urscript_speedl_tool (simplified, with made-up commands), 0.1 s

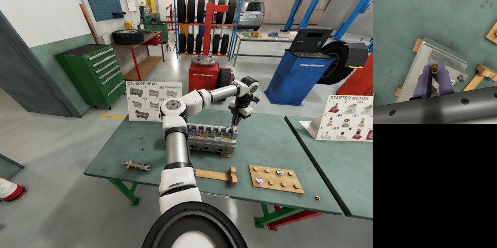R 277 483 514, 1 100 -1, 52 -1 -85, 12. Base. Camera 1476, 0 69 72, 100 0 0

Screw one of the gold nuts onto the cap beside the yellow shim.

speedl(in_tool([-0.002, -0.003, 0.001, 0.00, 0.00, -0.02]), a=5)
rq_move(254)
set_base([0.000, 0.000, 0.00])
